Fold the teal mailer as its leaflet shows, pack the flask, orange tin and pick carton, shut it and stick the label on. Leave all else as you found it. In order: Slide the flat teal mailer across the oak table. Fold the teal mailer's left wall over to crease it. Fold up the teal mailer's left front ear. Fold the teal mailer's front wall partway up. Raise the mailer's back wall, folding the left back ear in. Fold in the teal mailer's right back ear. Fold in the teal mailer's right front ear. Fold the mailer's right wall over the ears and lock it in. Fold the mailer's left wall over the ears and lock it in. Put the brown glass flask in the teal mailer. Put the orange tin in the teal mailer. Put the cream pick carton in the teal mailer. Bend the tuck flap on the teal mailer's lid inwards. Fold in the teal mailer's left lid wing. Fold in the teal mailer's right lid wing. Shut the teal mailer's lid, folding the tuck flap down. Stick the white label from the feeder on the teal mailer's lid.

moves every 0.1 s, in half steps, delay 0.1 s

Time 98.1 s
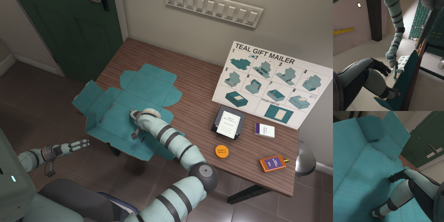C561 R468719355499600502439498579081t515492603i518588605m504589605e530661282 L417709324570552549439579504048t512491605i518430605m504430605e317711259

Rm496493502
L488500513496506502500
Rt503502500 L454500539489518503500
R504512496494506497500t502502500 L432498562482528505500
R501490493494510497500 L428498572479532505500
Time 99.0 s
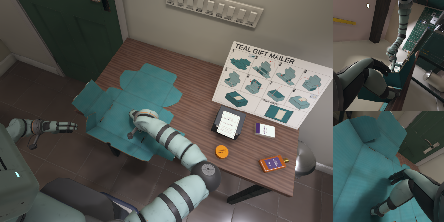C561 R467716352500600500451500587081t516492604i518588605m500584607e531659281 L398709346577562511437577507048t512491605i518430605m504430605e304699292

R485500475500530500500 L495498601485520505500e558512602
R487504479501526501500m502503499 L514498599489512503500e573518594
R491512483500520500500t499499500 L531500595493506502500e580514587
R494520486500512500500 L542502592e581504586
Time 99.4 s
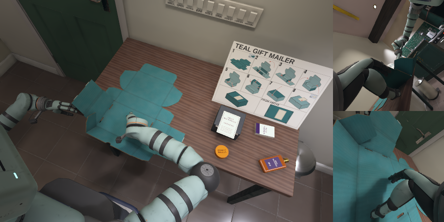C561 R464716348500600500471500596081t513490603i518588605m503589605e530662282 L398709368577564493437577507048t512491605i518430605m504430605e318702313

R497520489504504498500 L547502592e590498580
R497510492515500493500 L550502592e597490578
R497508492522500488500 L550502595e607480580
R498508493525500488500 L550504595e614464581
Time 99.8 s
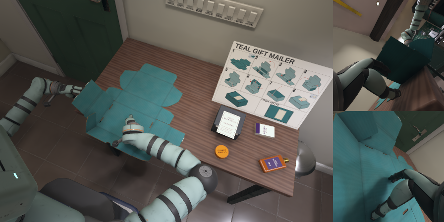C561 R463719347504600508475493597081t512489603i518588605m503590605e530666280 L407709389577563492437577507048t512491605i518430605m504430605e339699331

R500508494521500490500 L554506585e612446577
Rt502501501 L555508567e602432567
Rm501499501 L557510538e587438547
L561512508e564468520
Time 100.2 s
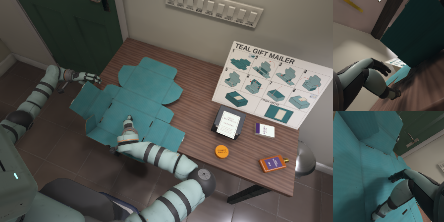C561 R463719346510598520475484595081t511488603i518588605m503590605e529669279 L418711406577563492437578507048t512491605i518430605m504430605e360686345

Rt503502501 L549510492e538494503
L524506492e516500501
Le506498503
Rt503502501
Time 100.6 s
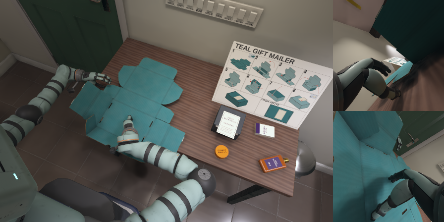C561 R463719346510598519475484595081t512489603i518588605m504590605e529669279 L426713406577564493437577507048t512491605i518430605m504430605e365685345

hold
Rm500498501 L506496494
L517496488
L525496485
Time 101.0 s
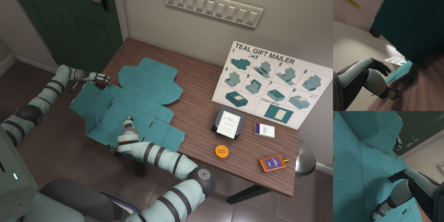C561 R463719346510598519475484595081t512489603i518588605m504590605e529669279 L427713405576564493436577506048t512491605i518430605m504430605e365687343

Rt504503501 L528496482
R501510499497500503500m500498500 L524496484500504506500t500496500i500504500m500504500
R503510500489500506500 L514496491503508520500t501495500i500503500m500502500
R501510501482500507500 L510494496505510530500t500499500i500501500
